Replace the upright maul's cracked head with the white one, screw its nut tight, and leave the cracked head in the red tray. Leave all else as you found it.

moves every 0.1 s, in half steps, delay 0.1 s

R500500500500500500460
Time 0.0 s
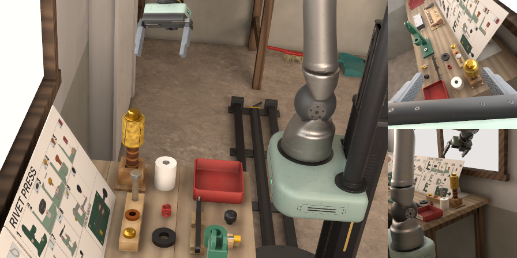C533 R494679608489567426408522533110e589629641

R498504496506500499460
R493512489514500498467
R486522482522498497500
R481530476530498496500
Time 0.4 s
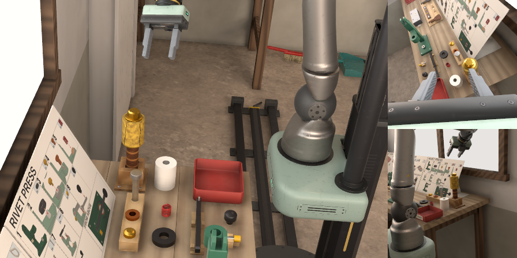C533 R493681607490572431408520534059e589629640

R478532473536498495500
R478532473536498495500
R478532473536500495500
R478532473536500495500
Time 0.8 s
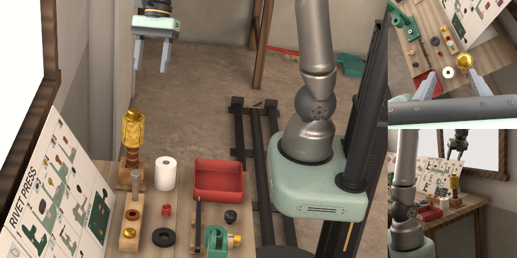C533 R488688601494587452408514537059e583630638

R478530473536498495500
R479530475536498497500
R479530475536498497500
R479528475536500495500
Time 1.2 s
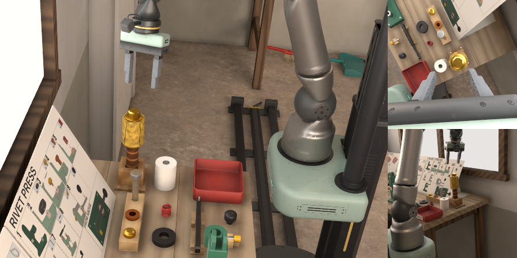C533 R484695595497597477408506539059e574633633

R481526478532500496500
R486520482524498499500
R491512489516498500500
hold
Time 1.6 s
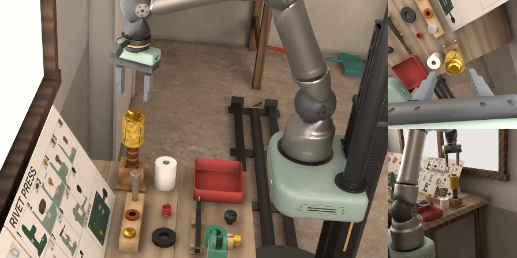C533 R480700590499600499408500539059e565637625

hold
hold
hold
R502512504500502500490
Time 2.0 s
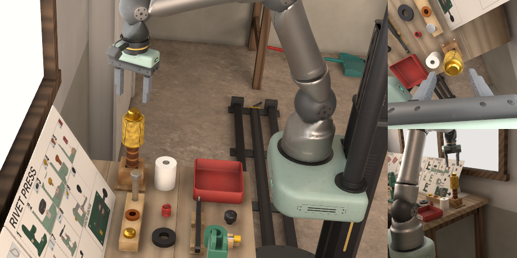C533 R480700590500600500408500539059e563638624

R503528508
R504546512
R504556514
R501548510
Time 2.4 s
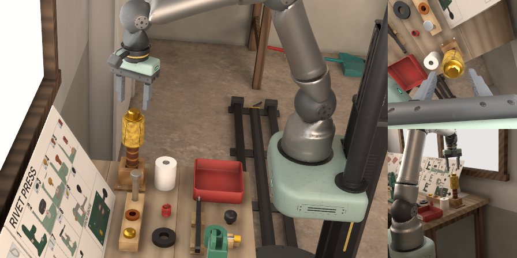C533 R480706592500600500408500540058e564638625

R501534504
R500518500
hold
hold
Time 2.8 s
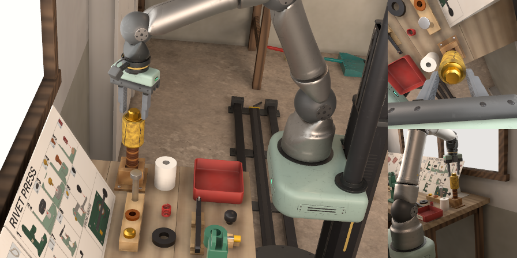C533 R480714593500600500408500540049e563638625

R500500500500502500460
R500500500500502500460
R500500500500500500461
hold
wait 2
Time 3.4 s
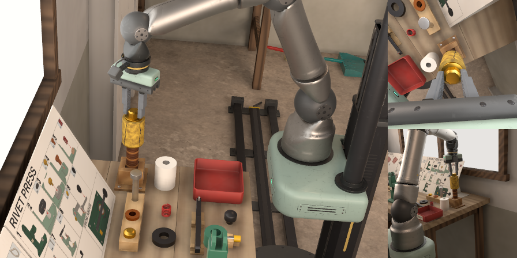C533 R480714593500600500408500540029e563638625

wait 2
R500500500500466500500
R500500500500432500500
R500500500500412498500
R500500498500400498500
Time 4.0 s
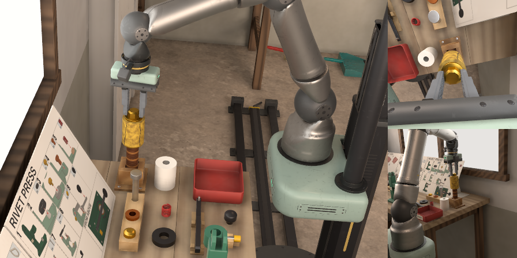C533 R480714593500600500400500508029e563638626

R500500500500396500500
R500500500500396498500
R500500500500396498500
R502500500500394498500
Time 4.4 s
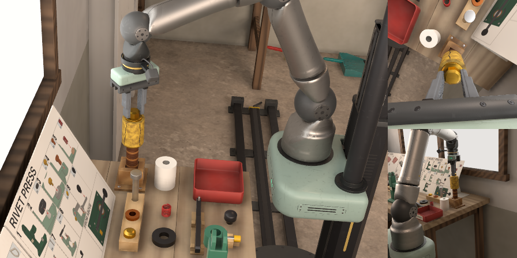C533 R480714593500600500424500435029e562638628

R502500500500394500500
R500500500500396500500
R500500500500396500500
R500500500500394500500
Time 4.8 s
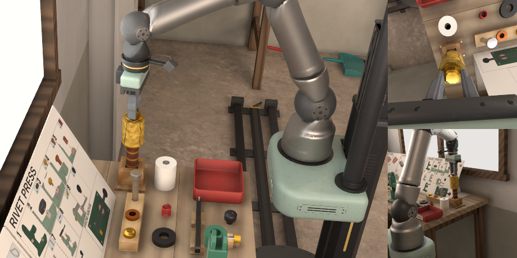C533 R480714593500600500494500400029e561638631

R500500500500394500500e488504520
R500500500500396500500
R500500500500396500500
R500500498500396500500
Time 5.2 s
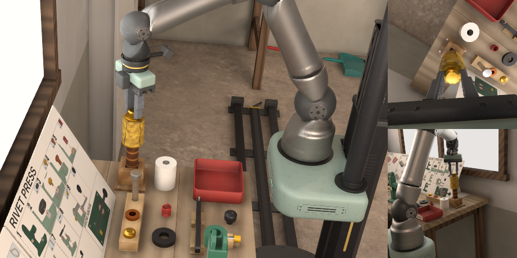C533 R480714593500600500567500426029e559639635

R500500500500396500500
R500500500500396500500
R500500500500394500500
R500500500500396500500
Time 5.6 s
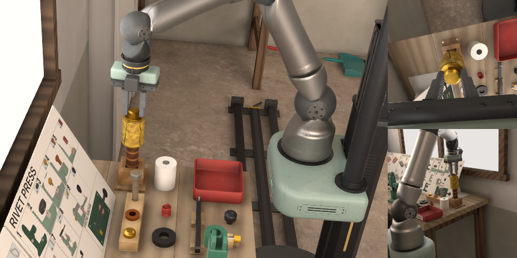C533 R480714593500600500600500496029e557640638

R500500500500406500500
R500500500500422500500e488508520
R500500500500454500500
hold
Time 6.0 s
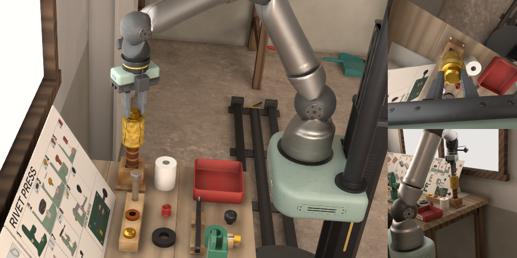C533 R480714593500600500582500557029e555641642

hold
hold
R500500500500500500513
hold
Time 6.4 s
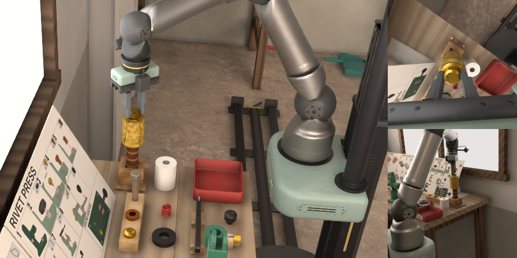C533 R480714593500600500581500559029e555641643

hold
hold
R500500500500506500500
R500500500500534500500
R500500500500566500500
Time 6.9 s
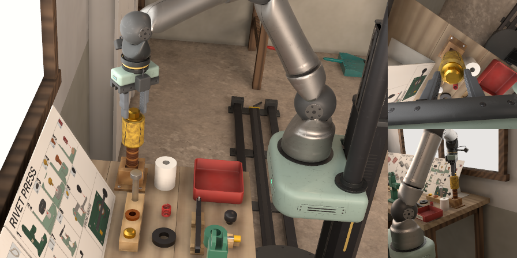C533 R480714593500600500582500558042e555641643

R500498498500588500500
R500498500500600500500
R500500500500606500500
R500500500500606500500
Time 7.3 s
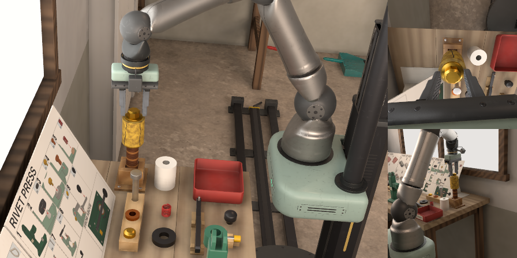C533 R480713593500600500600500499042e557640639

R500500500500606500500
R500500500500606500500
R500500500500606500500
R500500500500606500500
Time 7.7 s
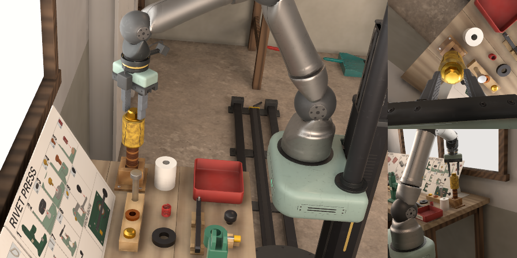C533 R480714593500600500568500427042e559639635

R500500500500608500500
R500500500500608500500
R500500500500606500500
R500500500500606500500
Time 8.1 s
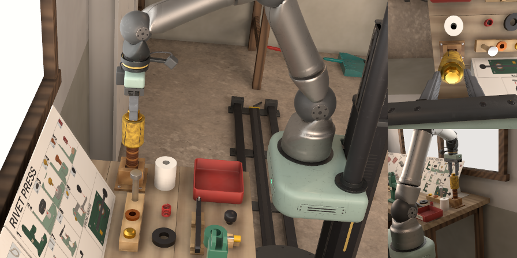C533 R480714593500600500504500400042e561638631

R500500500500606500500
R500500500500606500500
R500500500500606500500
R500500500500606500500e503500494
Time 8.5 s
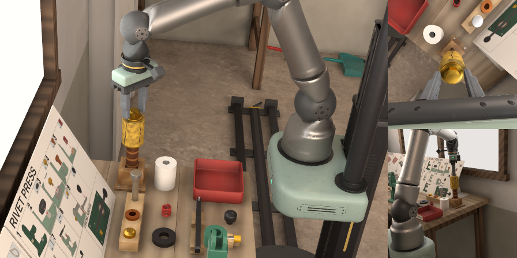C533 R480714593500600500424500436042e562638628

R500500500500606500500
R500500502500606500500
R502500498500606500500
R500500500500604500500
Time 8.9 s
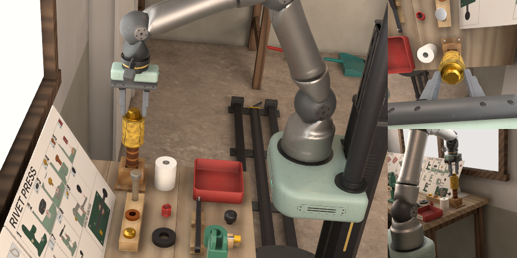C533 R480714593500600500401500511042e563638626

R500500500500596500500
R500500500500580500460
R500500500500552500460
R500500500502526500466
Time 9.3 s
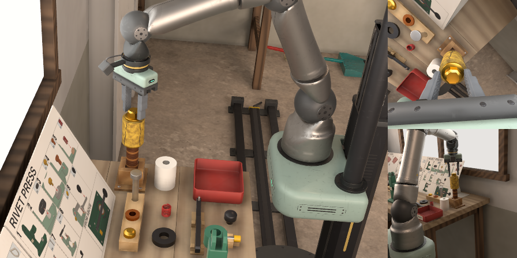C533 R480714593500600500432500573034e564638623

hold
R500500500500498500500
R500500500500488500500
R500500500500478500500
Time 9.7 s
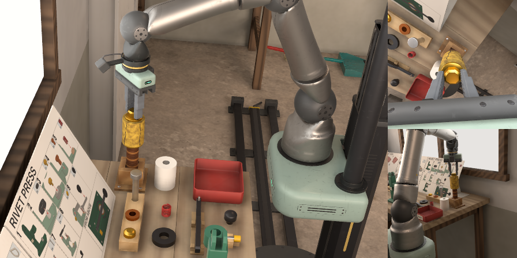C533 R480714593500600500440500580029e564638623

R500500500500456500500
R500500500500432500500
R500500500500412500500
R500500500500402500500
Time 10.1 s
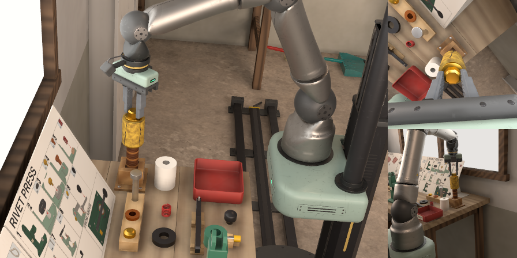C533 R480713593500600500417500556029e564638624

R500500500500398500500
R500500500500396500500
R500500500500394500500
R500500500500396500500
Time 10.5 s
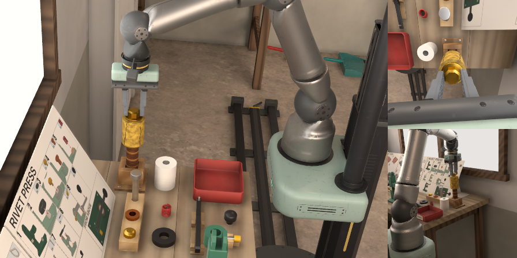C533 R480713593500600500401500484029e563638626

R500500500500396500500
R500500500500396500500
R500500500500396500500e490502519
R500500500500396500500
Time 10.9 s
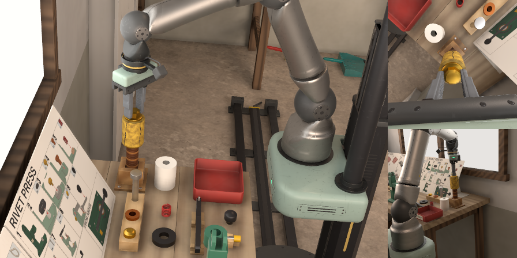C533 R480713593500600500443500418029e562638629

R500500500500394500500
R500500500500394500500
R500500500500396498500
R500500500500396500500
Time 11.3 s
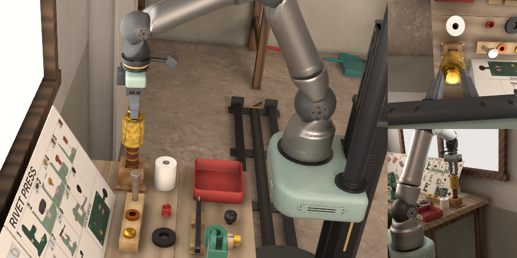C533 R480713593500600500519500402029e560639633

R500500500500396500500
R500500500500396500500
R500500500500396500500
R500500500500396500500
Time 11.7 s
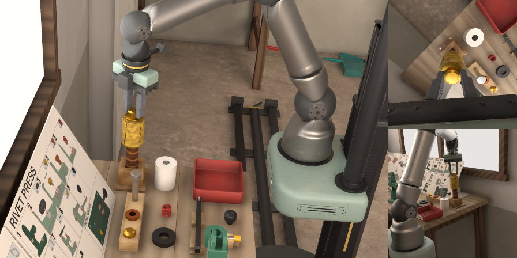C533 R480713593500600500583500444029e559639636

R500500500500394500500
R500500500500396498500e485508524
R500500500500396500500
R500500500500396500500
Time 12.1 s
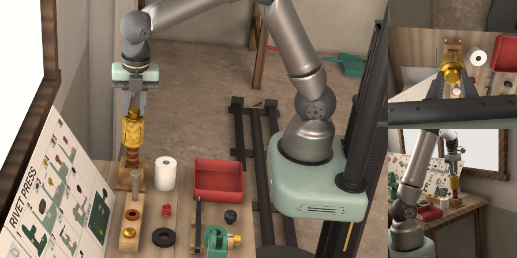C533 R480713593500600500598500520029e556640640

R500500500500396500500
R500500500500394498500
R500500500500394500500
R500500500500398500500
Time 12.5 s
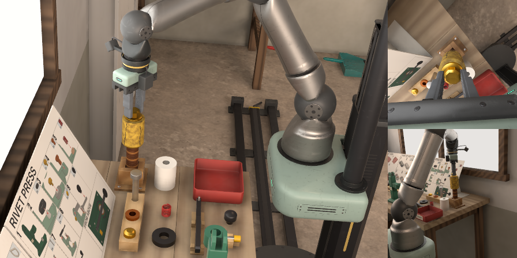C533 R480713593500600500554500584029e554642645

R500500500500408500500
R500500500500422500500
R500500500500454500500
R500500500500484500500
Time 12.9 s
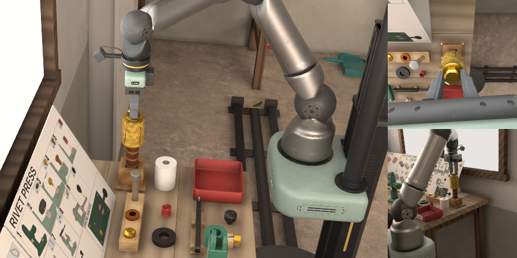C533 R480713593500600500487500599029e551644649

hold
hold
R500500500500500500513
hold
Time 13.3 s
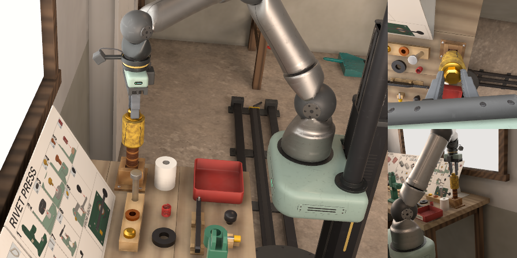C533 R480713593500600500480500598029e550645650

hold
hold
R500500500500506500500
R500500500500534500500
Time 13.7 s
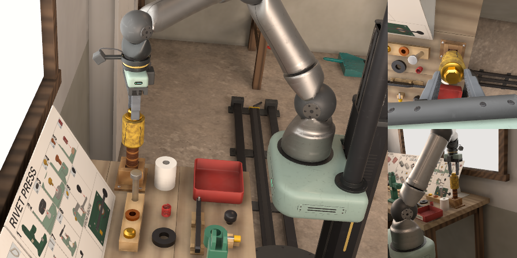C533 R480713593500600500481500598042e550645650

R500500500500566500500
R500500498500588500500e510492485
R500500500500600500500
R500500500500606500500
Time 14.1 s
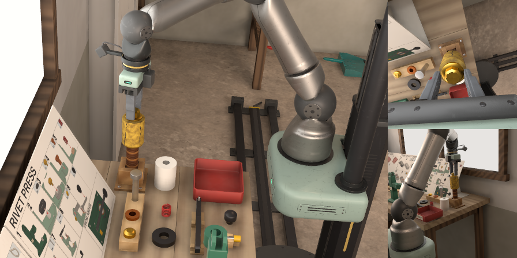C533 R480713593500600500533500594042e552643647

R502498500500608500500
R500500500500606500500
R500500500500606500500
R500500500500606500500
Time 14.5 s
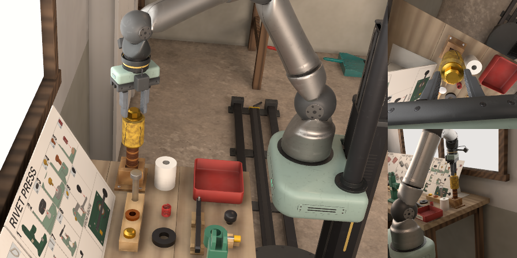C533 R480713593500600500591500541042e555641642

R500500500500606500500
R500500500500606500500
R500500500500606500500
R500500500500606500500
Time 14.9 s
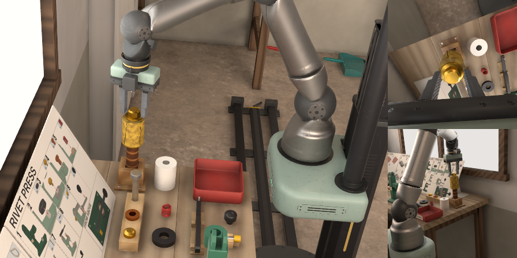C533 R480713593500600500596500472042e558639637

R500500500500606500500
R500498500500606500500
R500500500500606500500
R500500500500606500500
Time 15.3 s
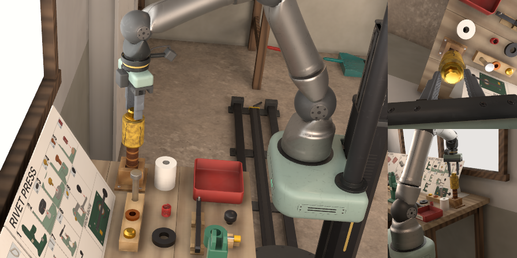C533 R480713593500600500537500407042e560639633

R500500500500606500500
R500500500500606500500
R500500500500606500500
R500500500500606500500
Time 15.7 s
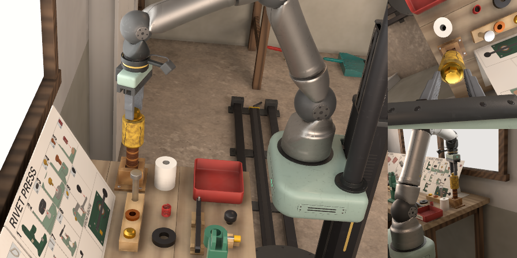C533 R480713593500600500458500409042e561638630

R500500500500606500500e503500494
R500500500500596500500
R500500502500580500460
R500500500500552500460
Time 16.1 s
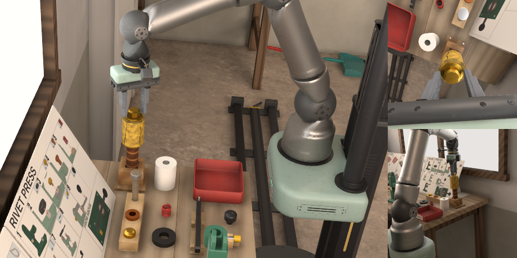C533 R480713593500600500407500463040e562638628

R500500500500526500470
R500500500500508500500
R500500500500496500500
R500500500500488500500
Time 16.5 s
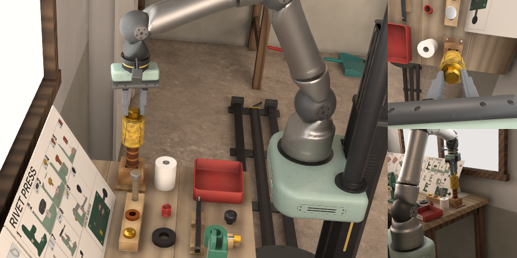C533 R480713593500600500402500480029e562638627

R500500500500480500500
R500500500500456500500
R500500500500432500500
R500500500500412500500
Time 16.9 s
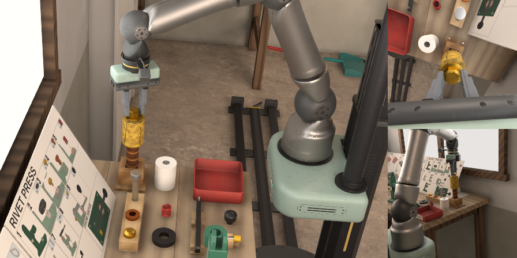C533 R480713593500600500410500455029e562638628

R500500500500400500500
R500500500500396500500
R500500500500394500500
R500500500500394500500
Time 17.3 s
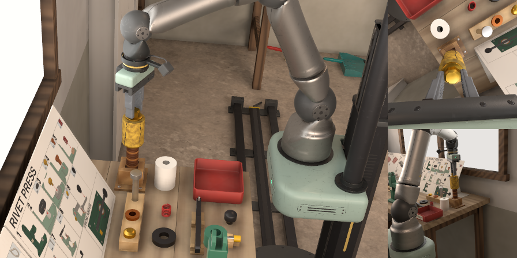C533 R480713593500600500465500406029e561638630

R500500500500394500500
R500500500500394500500
R500500500500394498500
R500500500500394498500
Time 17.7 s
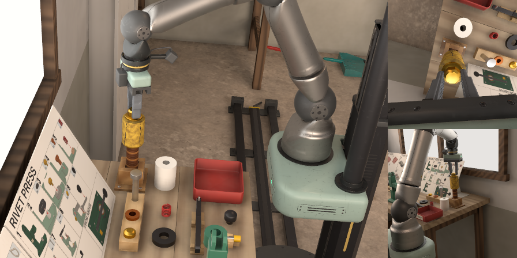C533 R480713593500600500544500410029e560638633

R500500500500394500500e489504522
R500500500500394500500
R500500500500396498500
R500500500500396500500
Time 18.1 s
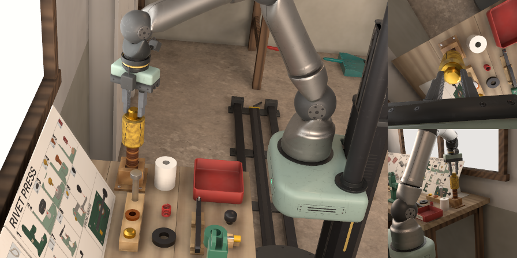C533 R480713593500600500595500469029e558639637

R500500500500394500500
R500500500500394500500
R500500500500394498500
R500500500500394500500
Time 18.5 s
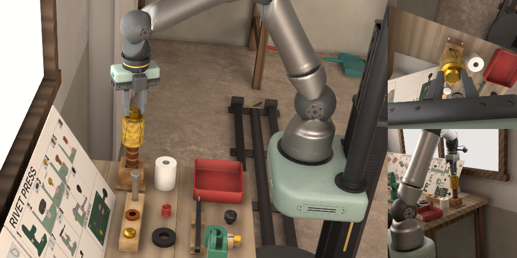C533 R480713593500600500588500547029e556640641

R500500500500394500500
R500500500500394500500e481514527
R500500500500396500500
R500500500500406500500
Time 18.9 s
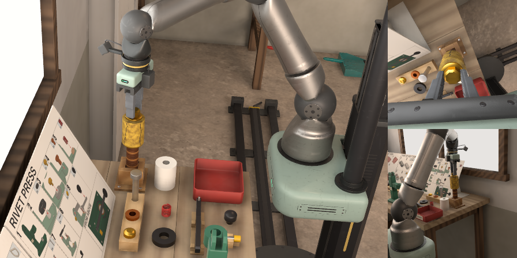C533 R480713593500600500528500596029e553643646

R500500500500420500500
R500500500500452500500
hold
hold
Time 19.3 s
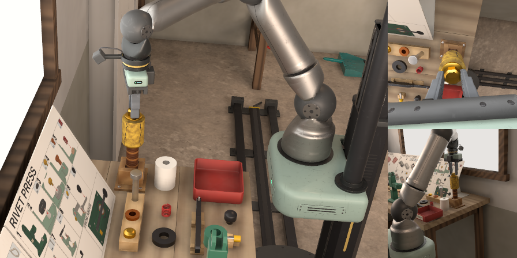C533 R480713593500600500480500598029e550645650

R500500500500500500513
hold
hold
hold
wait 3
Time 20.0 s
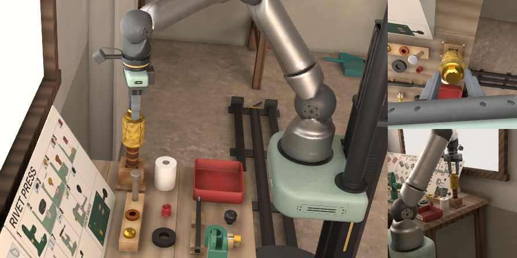C533 R480713593500600500480500598042e550645650

hold
R500500500500506500500
R500500500500534500500
R500500498500566500500
R500500498500588500500
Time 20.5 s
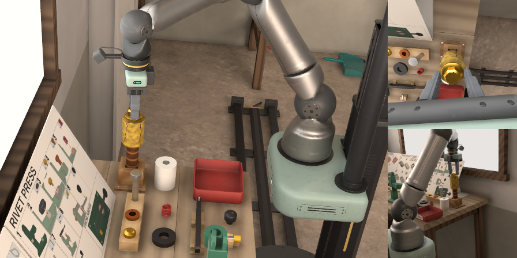C533 R480713593500600500485500599042e551644649

R500500500500600500500
R500500502500604500500
R500500500500606500500
R500500500500606500500
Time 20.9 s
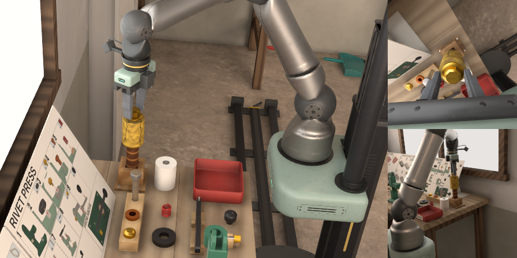C533 R480713593500600500560500580042e554642644

R500498500500606500500
R500500500500606500500
R500500500500606500500
R500500500500606500500
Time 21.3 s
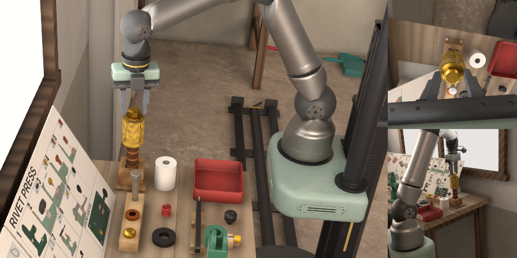C533 R480713593500600500599500512042e557640639

R500500500500606500500
R500500500500606498500
R500500500500606498500
R500500500500604500500
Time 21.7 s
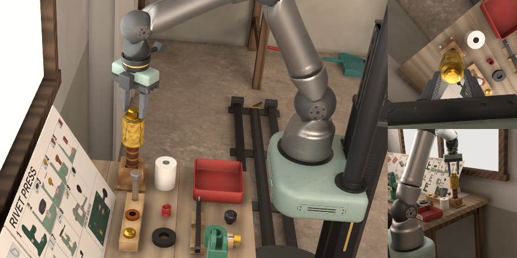C533 R480713593500600500577500437042e559639635

R500500500500604500500
R500500500500606500500
R500500500502606500500e503498492
R500500500502606500500
